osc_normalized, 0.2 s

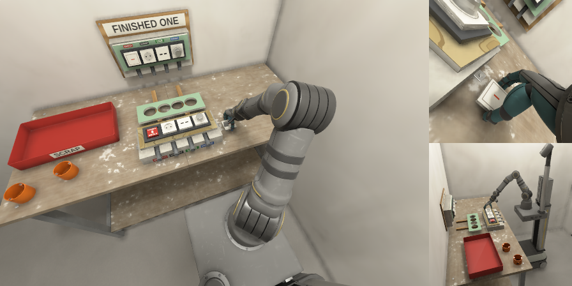R 498 -122 18, 0 0 -100, 100 -1 0, 63, tips 13 2 104, 20 78 105, 6 77 105. Base. Camera 7 134 641, 54 -19 -82, -34 -94 0

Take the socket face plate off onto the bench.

[0.000, 0.000, 0.000, 0.000, 0.000, 0.000, -0.64, 0.000, 0.013, 0.000, 0.000, -0.008, 0.000, 0.000, -0.007, 0.000, 0.000, 0.000, 0.000]
